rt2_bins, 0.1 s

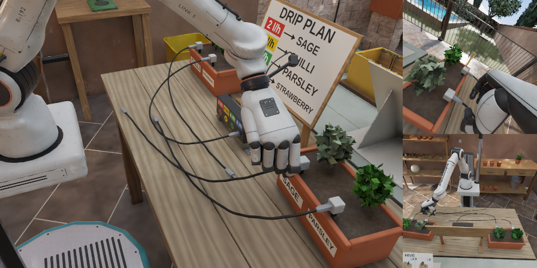R 606 -328 143, 10 -2 -99, -11 -99 1, 12, tips 24 43 155, 25 91 157, 9 61 105, -14 58 93, -31 56 84. Base. Camera 211 -817 683, 31 75 -59, 92 -38 0

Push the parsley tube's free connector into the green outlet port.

0 116 128 132 128 128 128 232 128 128 128 128 128 128 128 128 128 128 128 128 128 128 128 128 128 128
